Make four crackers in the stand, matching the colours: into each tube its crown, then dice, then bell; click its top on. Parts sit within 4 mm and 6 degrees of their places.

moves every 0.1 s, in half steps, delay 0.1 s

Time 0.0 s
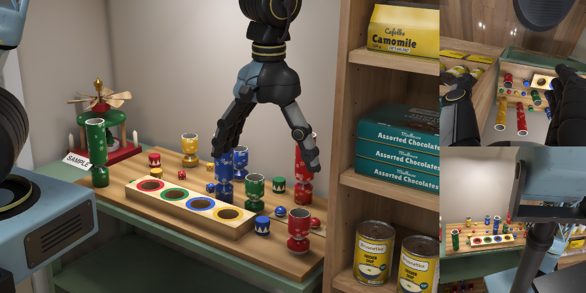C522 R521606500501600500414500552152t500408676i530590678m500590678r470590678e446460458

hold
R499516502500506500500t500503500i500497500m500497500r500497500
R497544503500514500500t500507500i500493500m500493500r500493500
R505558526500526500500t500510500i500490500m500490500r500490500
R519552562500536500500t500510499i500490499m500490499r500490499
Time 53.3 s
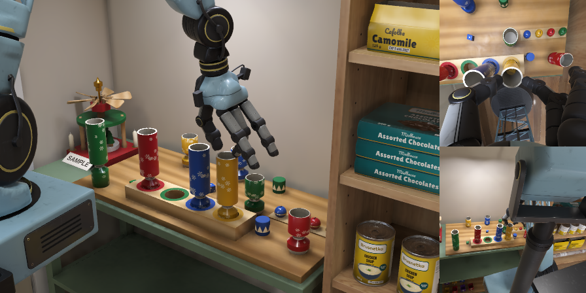C522 R503623551513598511570499428039t500468676i530614665m500530678r470614666e431467502

R506492500500496500500t500497500i500510492m500503500r500510492
R518476503498488499500t500494500m500506500r500506495
R538472505498476501500t500491500m500509500
R558484509497462503500t500492500m500508500r500505496e543512504
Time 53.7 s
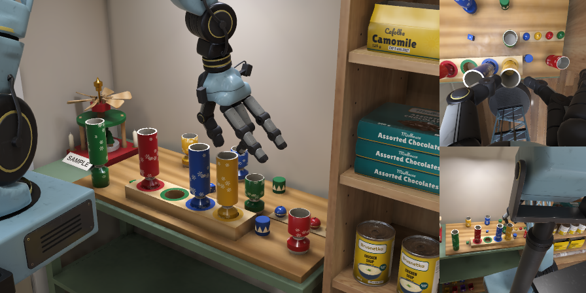C522 R506619551513599511576498435050t500463676i530624658m500535678r470621660e432467500

R576500510496454505500i500501499e563522514
R586510513496448505500r500502498e576530518
R590512512494440505500
R588522512495434503500
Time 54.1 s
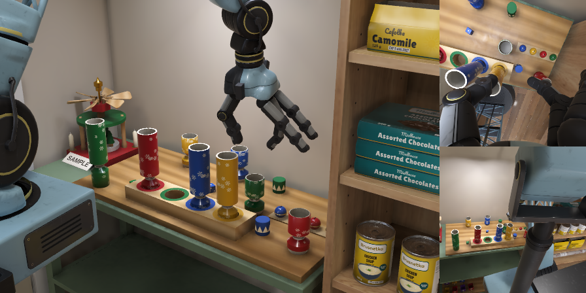C522 R520620553506599511592499461059t500458676i530624657m500540678r470625657e442471503

R585534510495432503500
R572552509495432503500
R560566507494432500500
R546580507494432498500
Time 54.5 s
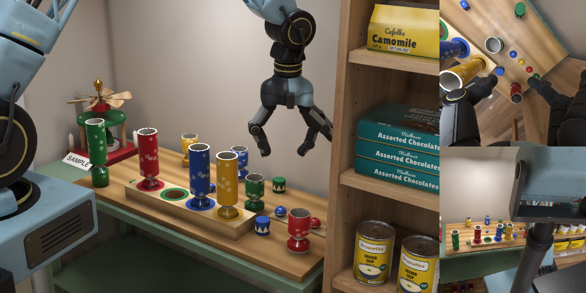C522 R537628555499600508600500510059t500458676i530625657m500540678r470624657e461480507

R534586506494430498500
R524594505495432496500
R516602503495434496500
R508592502497444495500
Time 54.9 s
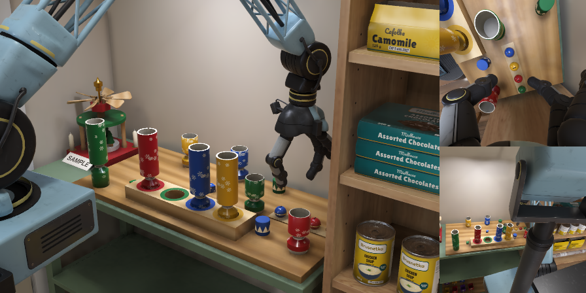C522 R544649556498600501580501560059t500458676i530625657m500540678r470624657e479496512

R502574501499458498500
R500544500499476498500
R500520500
R499502502501498498500
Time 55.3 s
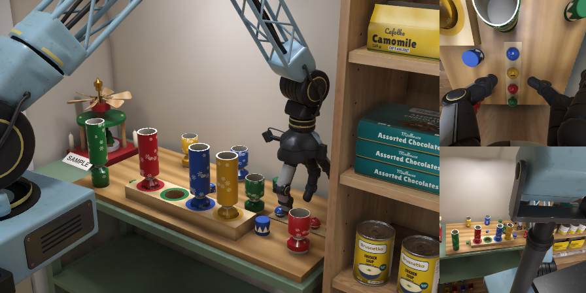C522 R545660556499600499565501576059t500458676i530625657m500540678r470624657e484503515

hold
hold
R500512500t500504500m500496500
R501528498t500507500m500493500
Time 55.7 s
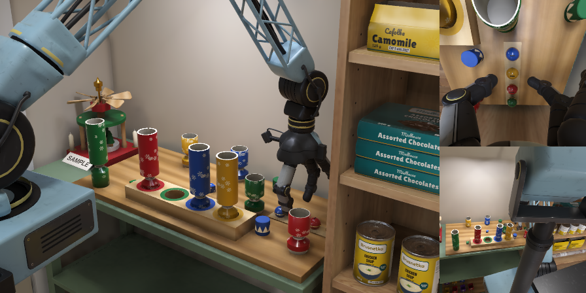C522 R544660556500600500565500576059t500458676i530625657m500540678r470624657e484502515

R501540498t500510500m500490500
R501540498t500512500m500489500
R500530500t500512500m500488500
R498522499t500502499i500499501m500496499
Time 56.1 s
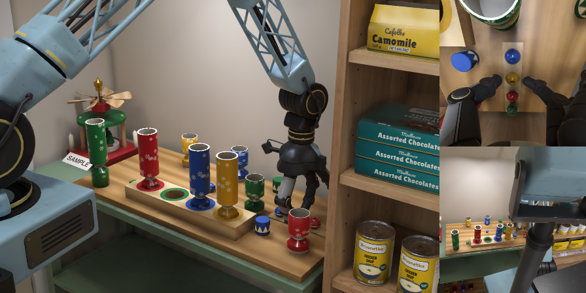C522 R545668556500600500565500576037t500468676i530625657m500529678r470624657e487507516

R500512500t500508498i500495504m500488496r500495504
Rt500502500i500501500m500498500r500500499
R500500500t500503501m500499501r500501499
Rt500503499i500501500m500495499r500501499
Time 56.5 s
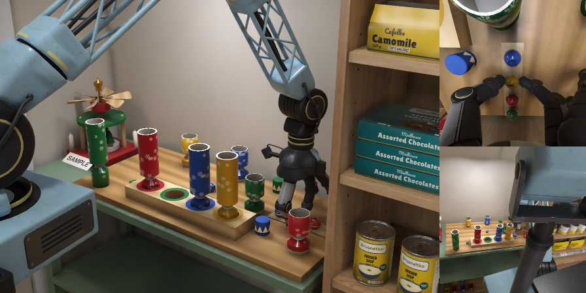C522 R545670556500600500565500576026t500473675i530623658m500523677r470622659e488509517

Rt500509497i500493506m500485495r500496503
Rt500515494m500477490r500492506
Rt500513495i500491507m500479491
Rt500505498i500501499m500490496r500500501
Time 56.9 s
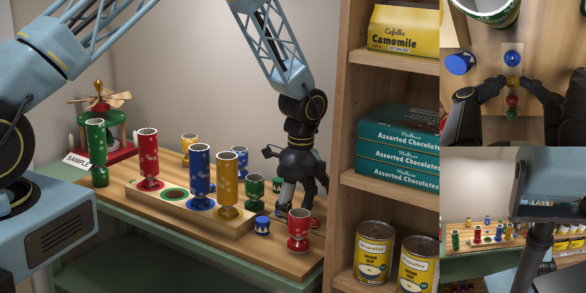C522 R545670556500600500565500576022t500476674i530614666m500521677r470617662e488509517

Rt500499501i500509493m500501501r500505496
Rt500498500i500509493m500501500
Rt500498500i500509493m500501500
Rt500498500m500501500
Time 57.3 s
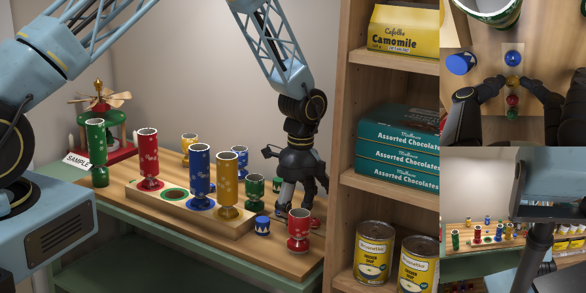C522 R544670556500600500565500576026t500474675i530619662m500523677r470621659e488508517

Rt500498500m500502500
Rt500496500m500505500
Ri500501499r500501500
Rt500497501i500501499m500504501r500502499
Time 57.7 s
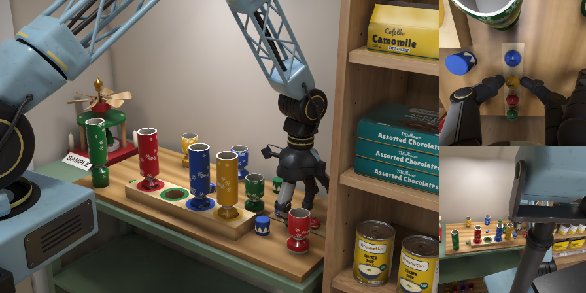C522 R545670556500600500565500576033t500470675i530623659m500527677r470623658e488509517

Rt500498501i500502498
Rm500502501
Rt500499500
R500502500m500502500
hold
R500504500
R500506500m500503501
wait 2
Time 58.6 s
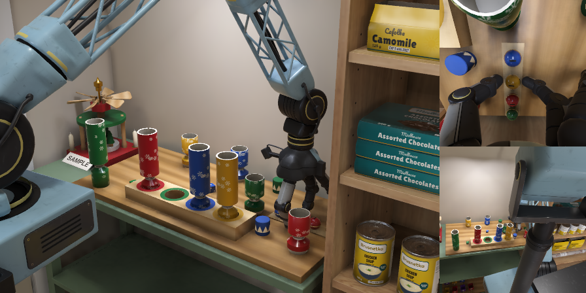C522 R545670556500600500565500576037t500468676i530625657m500529677r470624657e488509517

Rt500501500m500500501
Rt500504500m500497501
hold
Rt500505500m500496500
Rt500504500m500495500
Rt500505500
hold
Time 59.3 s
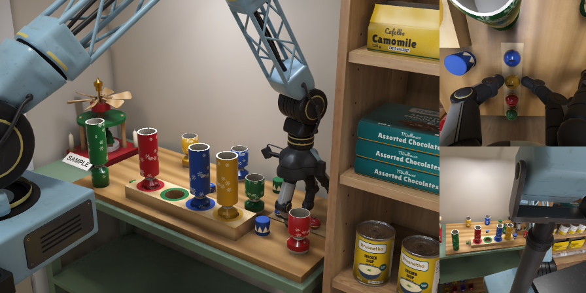C522 R545670556500600500565500576032t500472676i530625657m500527678r470624657e488509517

Rt500504499i500499501m500493498
Rt500510497i500493506m500483495r500494505
Rt500515494m500475490r500493506
Rt500516494i500492506m500478491r500492506
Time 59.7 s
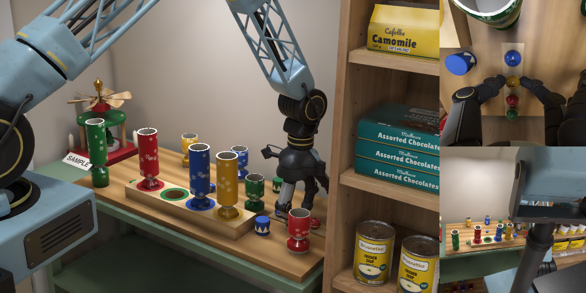C522 R545670556500600500565500576025t500474675i530623658m500522677r470623658e488509517

Rt500516494i500492506m500477491r500492506
Ri500492506r500492506
Rt500515495i500492505r500492505
Ri500492505r500492505
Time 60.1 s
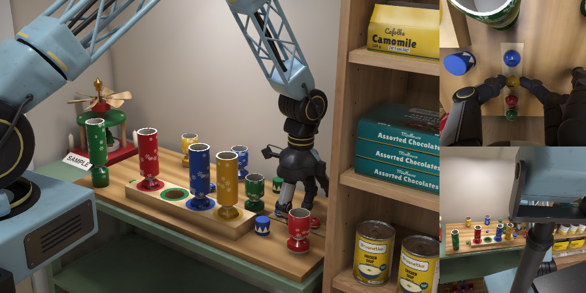C522 R545670556500600500565500576022t500476675i530612667m500521676r470612667e488509517

Ri500492505r500492505
Ri500492505r500492505
Ri500492504r500492505
hold
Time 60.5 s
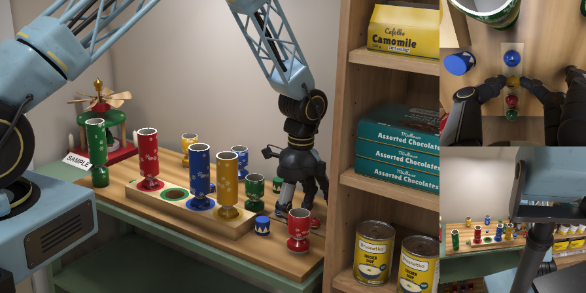C522 R545670556500600500565500576022t500476675i530603672m500522676r470603672e488509517

R498500499i500496502r500497501
R498474499i500496502
R496442499
R494402498r500497501
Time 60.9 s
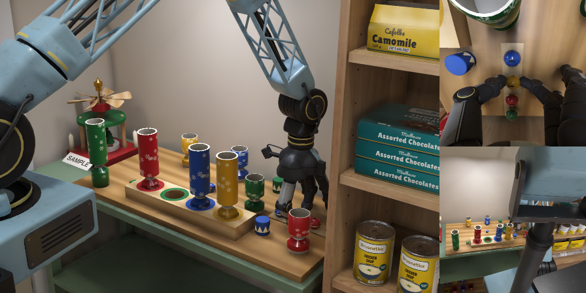C522 R545667556500600500565500576022t500477675i530596676m500521677r470597675e486505516

R488384499
R480374498
R468376497
R452382494
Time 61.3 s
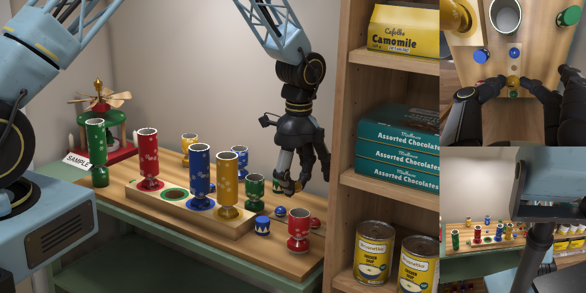C522 R542647556500600500565500576022t500476675i530595677m500521677r470595676e478493510

R433394493m500479492
R409416492
R391438489
R381456488
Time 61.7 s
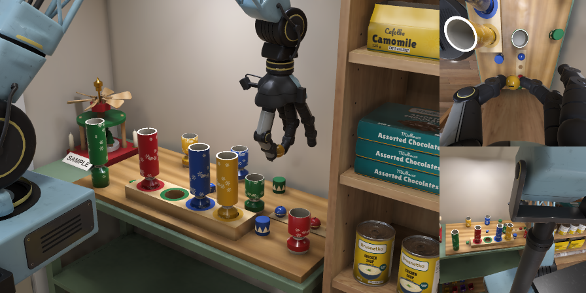C522 R529625554501600500565499576022t500476675i530595677m500521677r470595676e462478502

R384470489
R411498490
R443518494
R475520499
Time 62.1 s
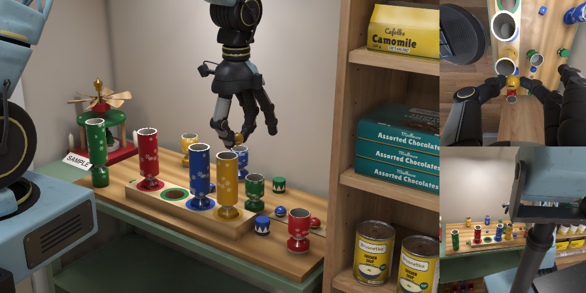C522 R505620552501600500565499576022t500476675i530595677m500521677r470595676e447469496

hold
hold
hold
R499508496t500510497m500485495
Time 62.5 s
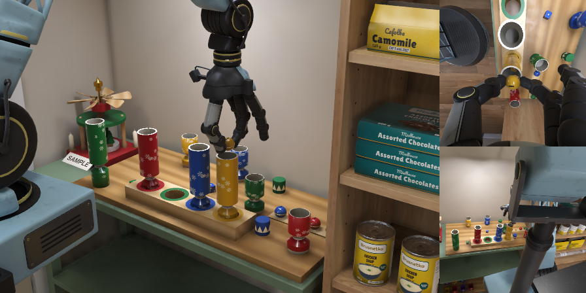C522 R503621552500600500565500576022t500476675i530595677m500521677r470595676e447469496

R496512493t500503499m500495499
R498510493t500499500m500501500
hold
Rt500499500
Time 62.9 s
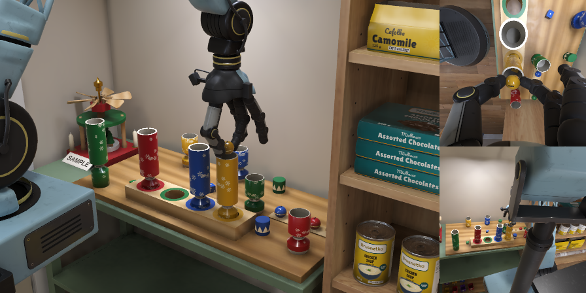C522 R503623551500600500565500576025t500475675i530595677m500523677r470595676e447469496

R498500499m500500499
Rt500497500m500503500
Rt500491500i500511494m500508501r500511494
Ri500517491m500509501r500519489
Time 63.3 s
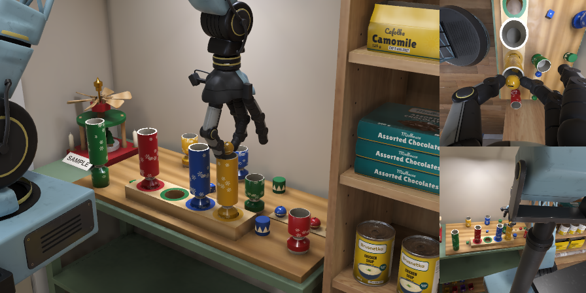C522 R503623551500600500565500576029t500473675i530595676m500525677r470595676e447469496

Ri500519489m500506501r500520488
Ri500516489r500518488
Ri500512490r500512491
Rt500498500i500510492m500502500r500508494
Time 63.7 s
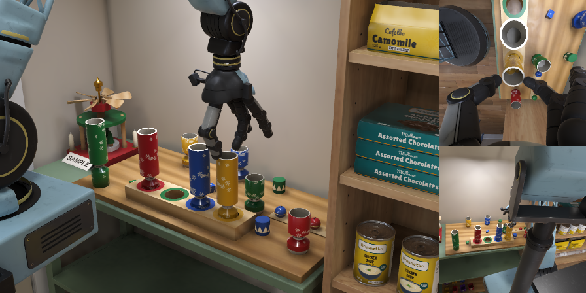C522 R503623551500600500565500576043t500466676i530616664m500532678r470618662e447469496

Rt500495500m500506500r500504496
R504498499t500492500m500508500r500502498
R521494494503500503500
R544494486507500506500
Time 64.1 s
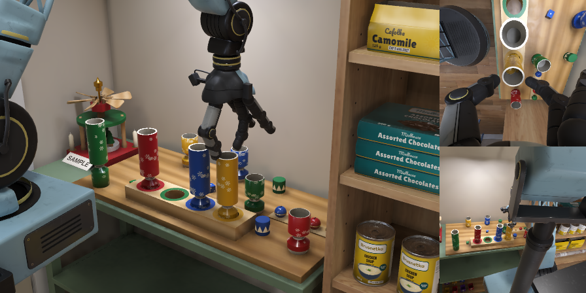C522 R503623551500600500565500576052t500462676i530624657m500537678r470622660e447469496

R574512476513500512500r500503497e551518496
R590536470520500518500r500503497e571534513
R578574475523502521500r500503497e587554530
R554602480524502524500r500503497e600570536
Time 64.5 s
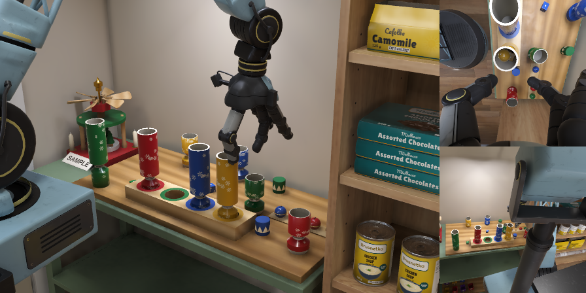C522 R516625547492599508565499576059t500458675i530624657m500540678r470619662e457473496

R531618488525500522500r500503497e612580523
R517618492523500519500r500503497e620580498
R508598494520502516500r500503497e603570484
R503574497514502510500e575554485
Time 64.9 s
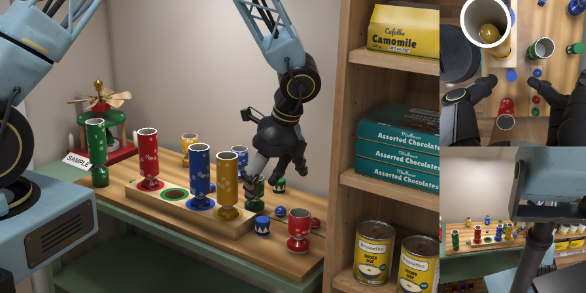C522 R524650544475594525565497576059t500458675i530624657m500540678r470617664e484492500

R498540499507502504500i500500499r500505496e541530489
Rr500506495e514510494
R500500500502500501500i500501499
Ri500503497r500505496
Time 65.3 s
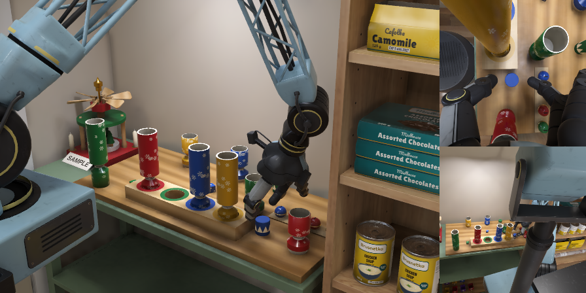C522 R524657544472591530566496575059t500458675i530621660m500540678r470618663e489496498

Ri500503497r500505496
R500502500t500501500i500504497m500499500r500506495
R500514500t500505500m500495500
R500530500t500508500m500492500
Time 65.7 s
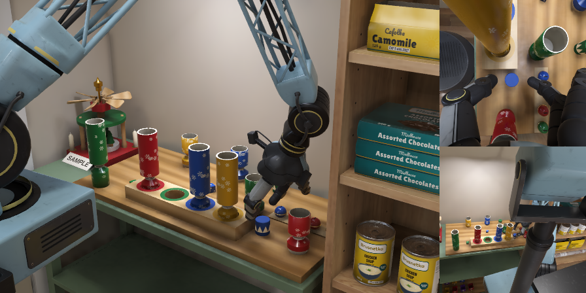C522 R524658544472591530566496575059t500458675i530622659m500540678r470623658e490497498

R500536500t500511500m500489500
R499534502t500511500m500489500
R500524500t500502500m500497500
R498518499t500505499i500495504m500493498r500497503
